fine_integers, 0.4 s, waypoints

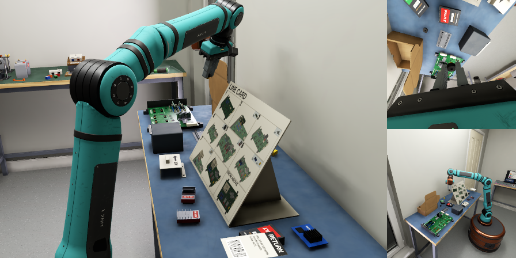R 360 644 1134, -29 27 -92, -65 -76 -2, 20. Base. Camera 399 -696 1422, -7 94 -35, 100 6 -2
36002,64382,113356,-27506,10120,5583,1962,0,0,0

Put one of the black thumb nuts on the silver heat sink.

29146,75231,102575,-28779,7243,5964,0,5,-21,-1
